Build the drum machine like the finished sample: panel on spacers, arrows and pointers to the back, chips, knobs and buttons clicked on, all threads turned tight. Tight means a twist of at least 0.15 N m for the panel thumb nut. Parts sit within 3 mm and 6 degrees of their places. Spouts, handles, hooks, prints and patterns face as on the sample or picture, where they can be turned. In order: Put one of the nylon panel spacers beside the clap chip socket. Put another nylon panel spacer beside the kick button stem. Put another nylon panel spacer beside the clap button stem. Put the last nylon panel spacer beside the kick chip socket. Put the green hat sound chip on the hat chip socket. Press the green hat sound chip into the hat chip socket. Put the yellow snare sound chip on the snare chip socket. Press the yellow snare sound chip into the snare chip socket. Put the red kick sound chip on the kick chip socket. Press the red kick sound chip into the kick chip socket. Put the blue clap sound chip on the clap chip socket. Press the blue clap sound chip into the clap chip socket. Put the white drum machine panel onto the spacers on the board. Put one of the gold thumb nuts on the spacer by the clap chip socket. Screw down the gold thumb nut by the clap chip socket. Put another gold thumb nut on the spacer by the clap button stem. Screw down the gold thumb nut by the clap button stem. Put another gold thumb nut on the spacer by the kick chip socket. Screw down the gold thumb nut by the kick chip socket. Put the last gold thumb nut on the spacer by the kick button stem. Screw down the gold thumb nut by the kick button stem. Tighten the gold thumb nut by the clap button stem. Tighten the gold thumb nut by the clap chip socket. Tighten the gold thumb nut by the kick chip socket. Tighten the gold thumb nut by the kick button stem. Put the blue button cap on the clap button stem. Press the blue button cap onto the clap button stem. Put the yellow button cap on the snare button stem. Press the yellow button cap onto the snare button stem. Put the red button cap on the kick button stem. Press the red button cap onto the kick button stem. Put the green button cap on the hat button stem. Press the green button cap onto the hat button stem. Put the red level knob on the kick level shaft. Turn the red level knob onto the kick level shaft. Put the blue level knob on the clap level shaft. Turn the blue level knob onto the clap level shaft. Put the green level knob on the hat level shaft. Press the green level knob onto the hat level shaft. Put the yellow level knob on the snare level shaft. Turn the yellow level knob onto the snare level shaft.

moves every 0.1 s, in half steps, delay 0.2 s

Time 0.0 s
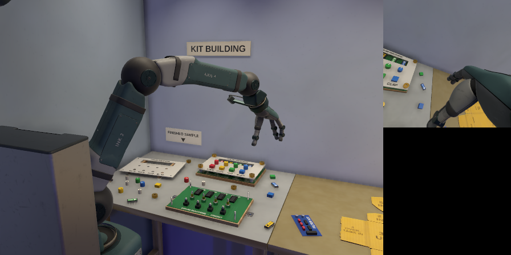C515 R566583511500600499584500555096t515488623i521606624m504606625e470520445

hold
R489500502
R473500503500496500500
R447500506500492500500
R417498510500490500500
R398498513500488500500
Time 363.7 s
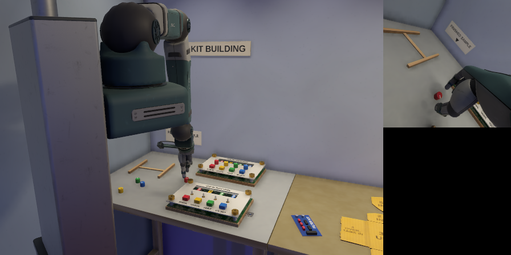C515 R493628543500600500520500598026t515519624i515575625m506543574e488489496

R498500499
hold
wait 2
R503504507t500505500i500496500
R504510512500498500500
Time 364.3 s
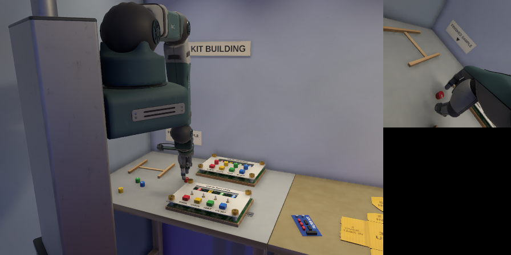C515 R493628543500600500520500598026t515519624i515575625m506543574e488489496

R504520512t500505500i500496500
R502524511t500504500i500496500
R501522506500500500500t500504500i500496500
R500518500t500504500i500496500
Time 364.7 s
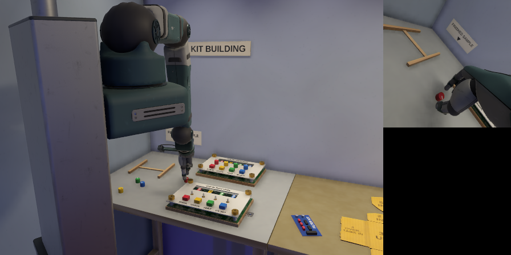C515 R494632545500600500520500598018t516524624i515571625m506543574e488494497

Rt500504500i500496500
Rt500504500i500496500
Rt500504500i500496500
R500500500t500504500i500496500
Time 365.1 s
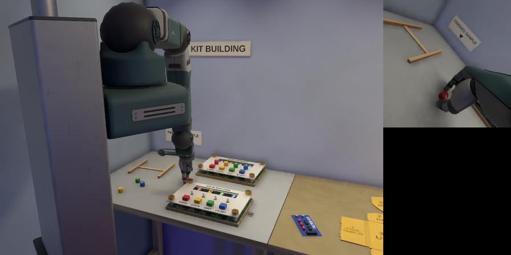C515 R494635545500600500520500598012t516528624i516566625m506543574e488496497

Rt499504500i500496500
Rt499502500i500495500
Rt500503499i500496499m500500499
Rt501507497i501493497m500500497
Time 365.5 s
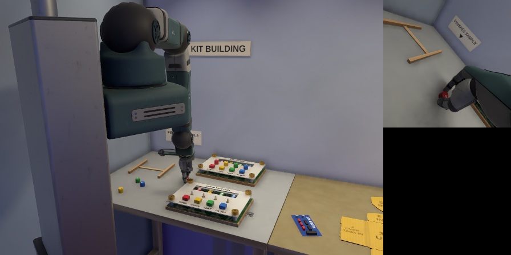C515 R494635545500600500520500598007t515532625i516563626m506543574e488496497

Rt501512496i501490496
Rm500500497
R500498500i502490497m500500497
R500486500t501511497m500500497
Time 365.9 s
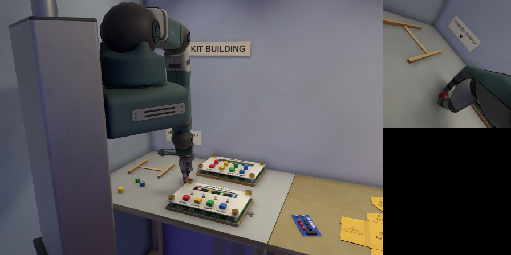C515 R494635545500600500520500598005t515533624i515561625m506544572e488496497

R501470498t501512497i502489497m500500497
R502448490m500500497
R503432478500502500500m500500497
R507438451500504500500m500500497
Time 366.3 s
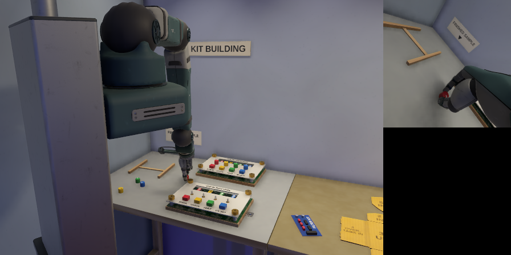C515 R494630545500600500520500598005t515533624i516562625m506544568e488490496

R510458426500506500500
R513480412500508500500m500500497
R514494407499508502500
R514500404497510500500
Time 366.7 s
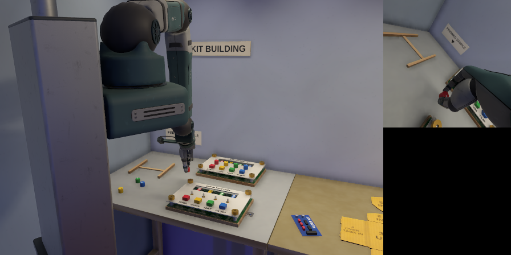C515 R496618531500600501524499597005t515533624i516562625m506544564e491478494

R514502404498510499500
R516506408500510500500
R513510416500510500500
R510514441500508500500
